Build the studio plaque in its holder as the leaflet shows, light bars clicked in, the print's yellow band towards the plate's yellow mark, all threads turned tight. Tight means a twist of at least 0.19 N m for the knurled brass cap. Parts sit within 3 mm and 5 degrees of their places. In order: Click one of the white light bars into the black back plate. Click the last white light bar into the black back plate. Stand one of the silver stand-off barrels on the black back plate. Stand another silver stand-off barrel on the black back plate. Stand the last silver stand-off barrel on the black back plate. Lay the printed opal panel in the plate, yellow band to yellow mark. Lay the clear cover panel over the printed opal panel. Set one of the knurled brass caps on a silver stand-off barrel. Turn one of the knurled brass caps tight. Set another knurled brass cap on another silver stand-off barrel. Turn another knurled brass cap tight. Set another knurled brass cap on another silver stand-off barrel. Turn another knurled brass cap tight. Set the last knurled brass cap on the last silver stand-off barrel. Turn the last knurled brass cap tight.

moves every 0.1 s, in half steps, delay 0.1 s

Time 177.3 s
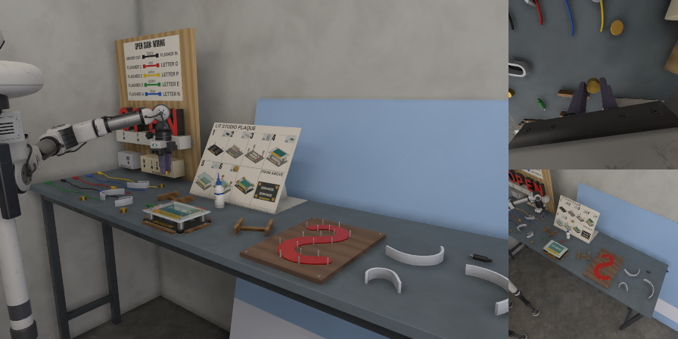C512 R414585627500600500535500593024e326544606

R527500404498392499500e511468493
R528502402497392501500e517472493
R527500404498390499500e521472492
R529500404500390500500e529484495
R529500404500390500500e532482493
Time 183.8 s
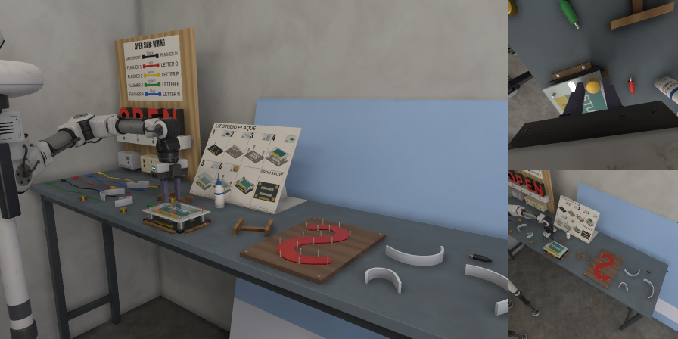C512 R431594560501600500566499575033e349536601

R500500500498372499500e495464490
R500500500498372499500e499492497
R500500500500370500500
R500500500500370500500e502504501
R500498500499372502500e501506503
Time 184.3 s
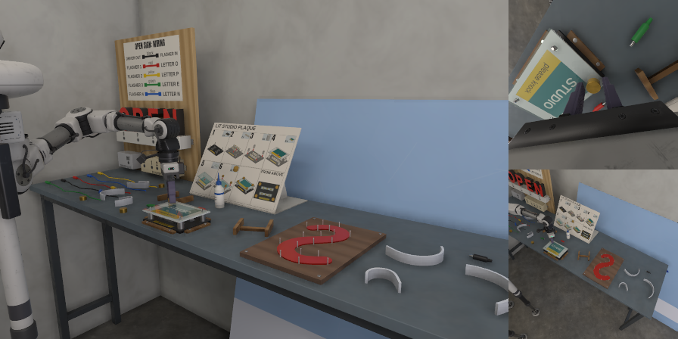C512 R431594560501600501460500592033e348531600

R501500498498372499500
R501502498498372499500e499504502
R500500500498372499500
R500500500498372499500
R501500503500372500500e500500500
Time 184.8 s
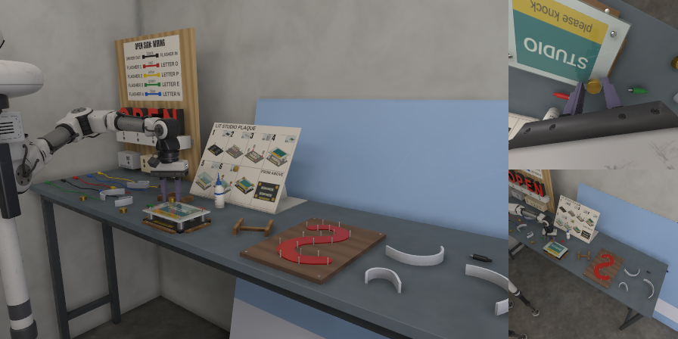C512 R431594560501600500400501504033e349531600

R500500500500378500483
R502500501498410499500
R500500500500446500500
R500500500500478500500
hold
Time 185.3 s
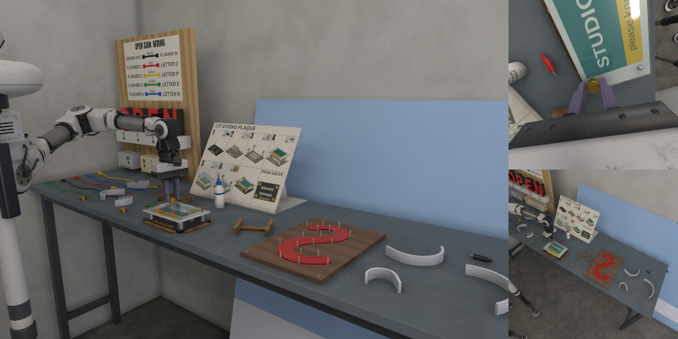C512 R431594560501600500425501434025e348530599

hold
R500500500500500500500
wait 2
R500500500500548500500
R500500500500598500500
R500500500500624500500e503534509
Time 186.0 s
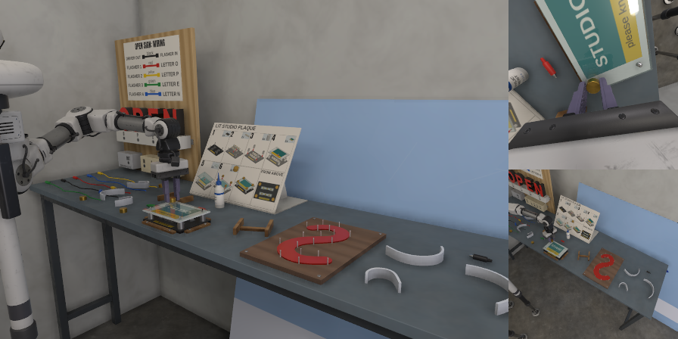C512 R431594560501600500414501449024e349531600

R500500500500624500500
R500500500502626501500e504528508
R500500500502626501500
R500500500500626500500e504526506
R500500500500626500500
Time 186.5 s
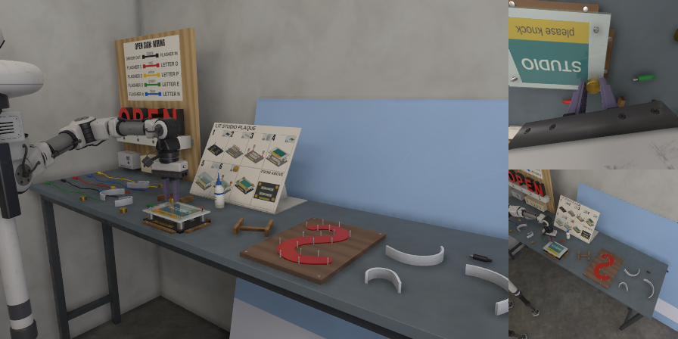C512 R431594560501600500415500553024e350539602

R500500500500626500500e503522503
R500500500500626500500
R500500500501624498500e501520503
R500500500501624498500
R500500500503626499500e504518501
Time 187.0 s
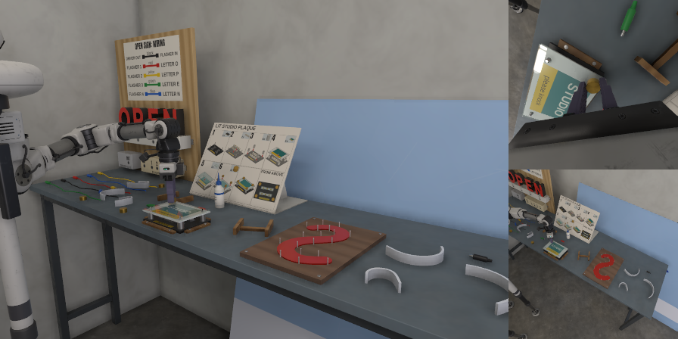C512 R431594560501600500508500600024e351546603

R500500500502626501500
R500500500502626501500e504516501
R500500500500626500500
R501500498501626498500e502510501
R501500498501626498500e496482499
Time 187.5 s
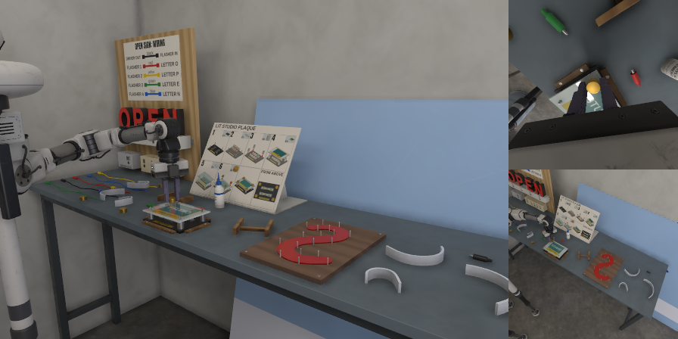C512 R431594560500600500588500548024e352551603

R501500498501626498500e496480499
R500500500502626501500
R500500500500626500500e504518501
R500500500500626500500
R501500498500624500500e498490499
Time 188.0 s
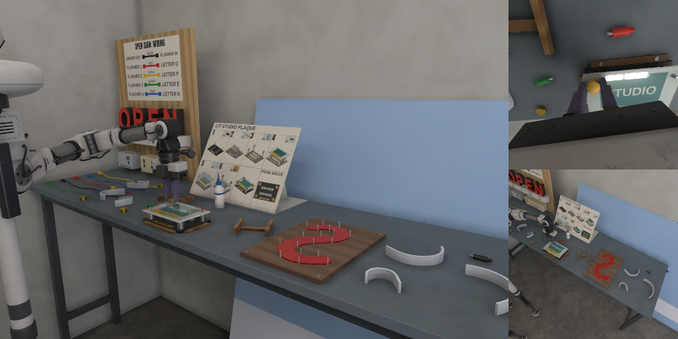C512 R431594560501600500576500435024e352551603

R501500498500624500500e496478499
R501500498500626500500
R500500500501614498510e502512501
R500500500501554498509
R500500500500484500500
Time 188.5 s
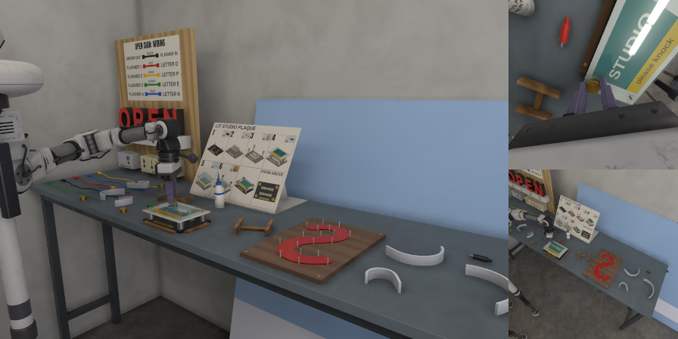C512 R431594560501600500484500401024e352551603

R500500500500424500500e496484499
R500500500500390500500
R499498502500374500500e494476498
R500498500498372499500
R499500502500372500500e494474498
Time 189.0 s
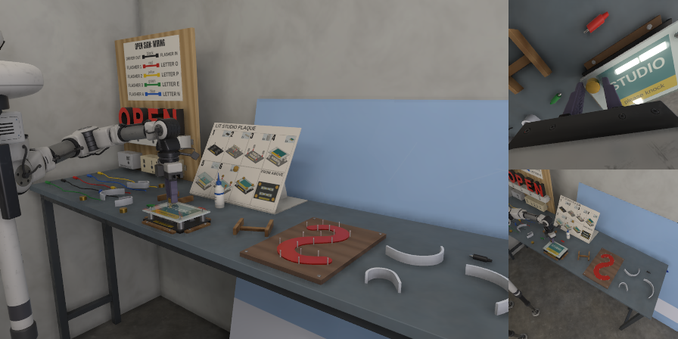C512 R431594560501600500548500412033e351548603

R498502499500372500500
R500500500500372500500e497476497
R500500500498372499500e495474496
R500500500498372499500
R498498499498372499500e496472494
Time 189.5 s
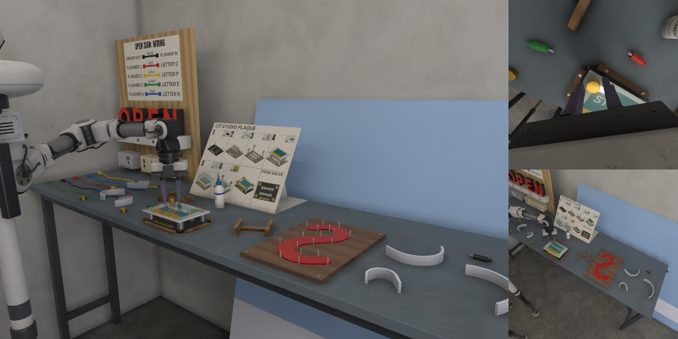C512 R431594560501600500599499516033e350542602

R501500498498372499500e496468492
R500500500500370500500
R500500500500370500500e497466491
R500500500498372499500
R500500500498372499500
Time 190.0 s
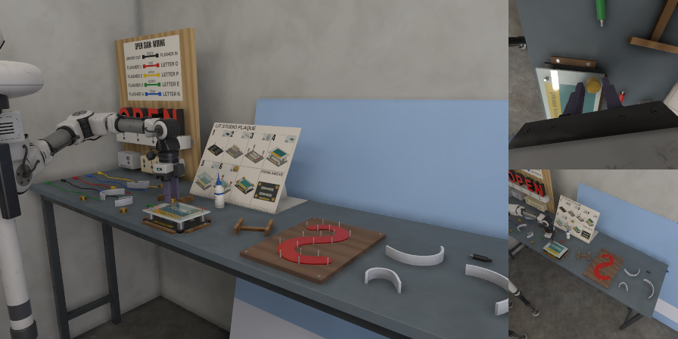C512 R431594560501600501527499596033e349534601

R500500500498372499500e501494498
R500500500497372501500
R501500498498372499500e501508503
R500500500500372500500
R500500500500372500500e500500500
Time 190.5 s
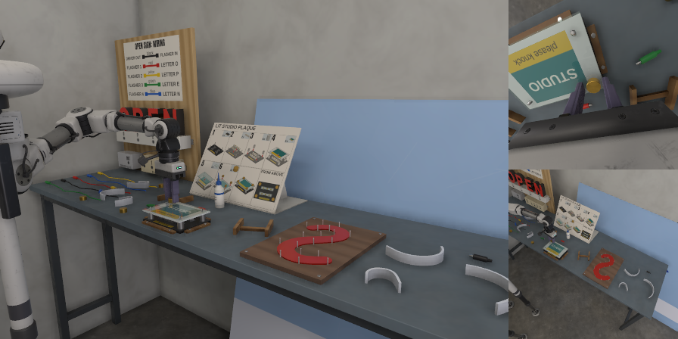C512 R431594560501600500426501567033e349531600

R500498500498372499500e502504501
R501500498498372499500
R500500500498372499500
R500500500500378500482
R500500500500410500500e499472489
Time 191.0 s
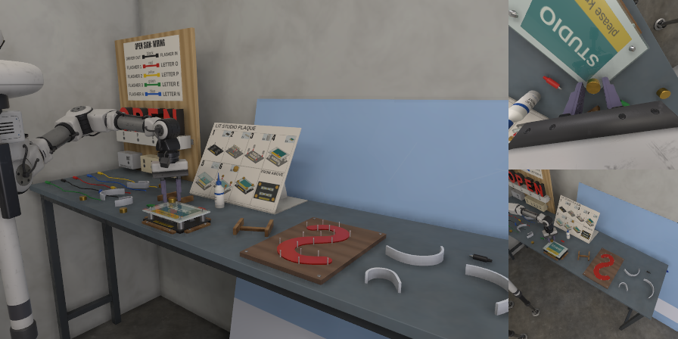C512 R431594560501600500407501462033e349530600

R500500500500446500500
R502500501498476499500
hold
R500500500500500500500
hold
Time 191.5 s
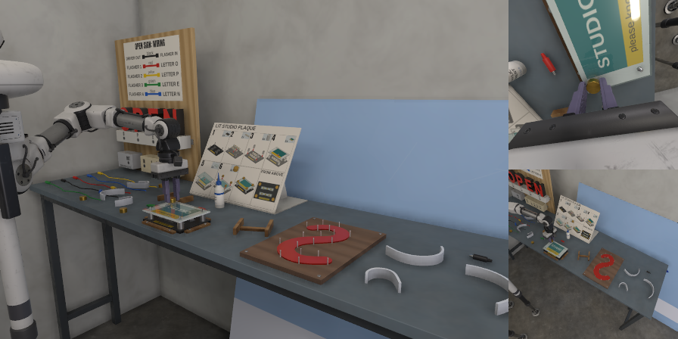C512 R431594560501600500426501433024e348526598

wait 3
R500500500500550500500
R500500500500598500500e501528511
R500500500500622500500
R500500500500624500500e503532509
R500500500502626501500
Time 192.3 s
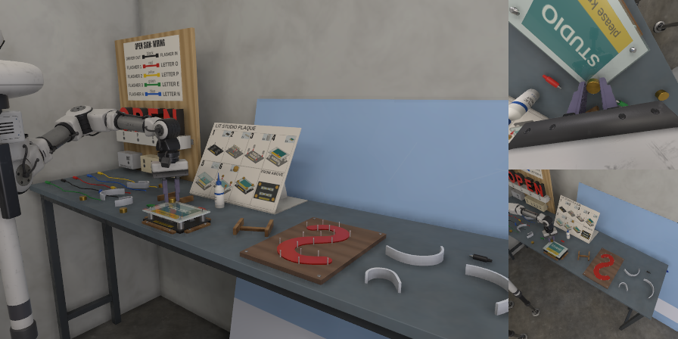C512 R431594560501600500402501480024e349531600

R500500500502626501500e503532509
R500500500500624500500
R500500500500624500500e502528507
R500500500500626500500
R500500500500626500500e505524504
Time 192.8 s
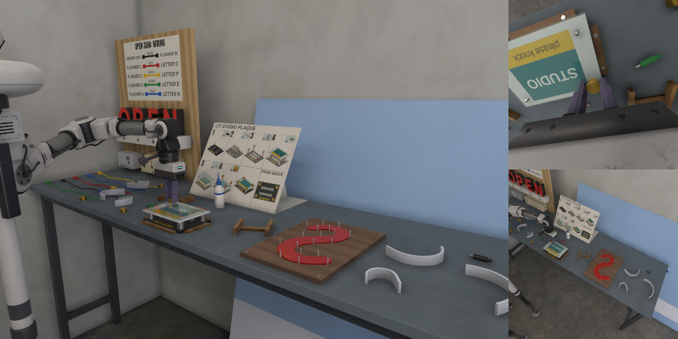C512 R431594560501600500437500578024e350539602

R500500500501626498500
R500500500501624498500e503522503
R500500500503624499500
R501500498502626501500e506520502
R501500498502626501500
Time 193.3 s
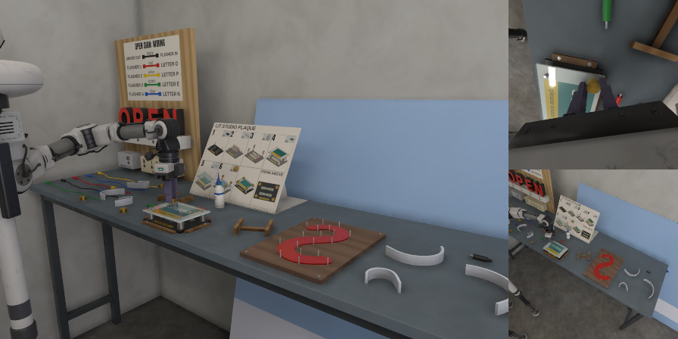C512 R431594560501600500540500592024e350546603

R501500498500626500500e504518501
R500500500500624500500
R500500500501624498500e502514501
R500500500501626498500
R501500498500626500500e498488499
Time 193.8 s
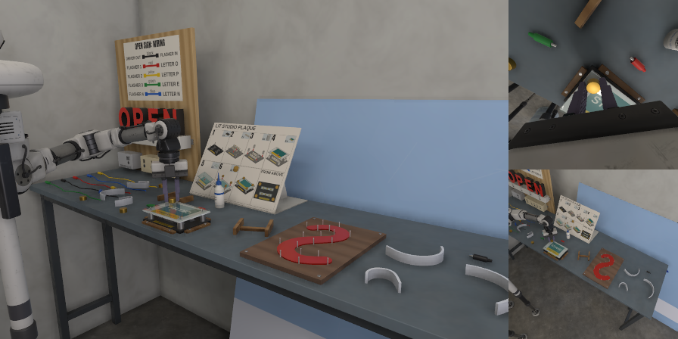C512 R431594560501600500600499507024e352551603

R501500498500626500500e496478499
R501500498500624500500
R500500500501624498500e502514501
R500500500501626498500
R500500500502626501500e502512501
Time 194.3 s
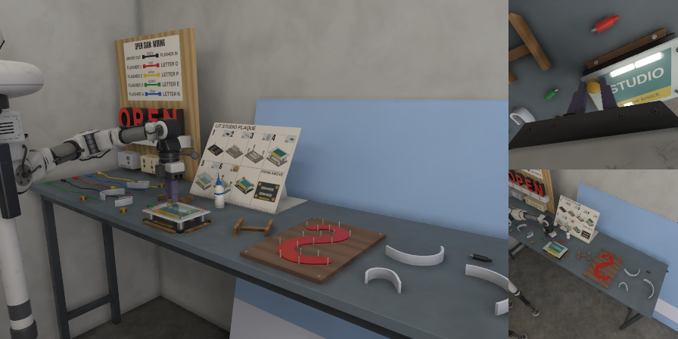C512 R431594560500600500561500421024e352551603

R500500500502614501510
R500500500500554500509
R499500502500484500500
R499500502500422500500e496486501
R500500500500390500500
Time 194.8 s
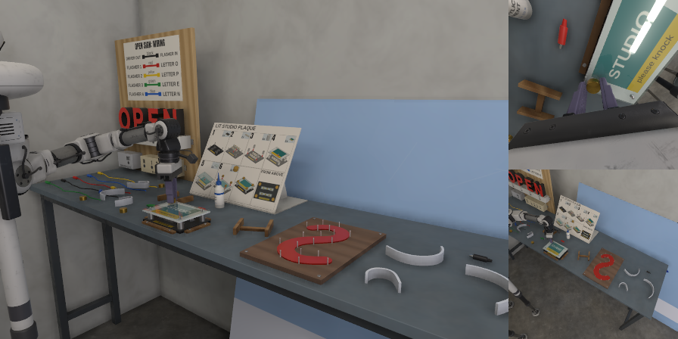C512 R431594560501600500492500400031e352554603

R500500500500374500500e494476500
R500502500498372499500
R500500500498372499500e492476499
R498500499500372500500
R498498499500372500500
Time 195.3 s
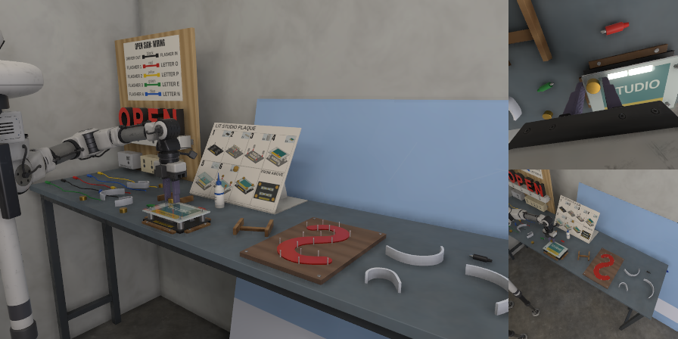C512 R431594560501600500575499434033e351549603

R500500500500372500500e496480499
R500500500498372499500
R500500500498370499500e495472496
R500500500498370499500
R500500500499372502500e496466494
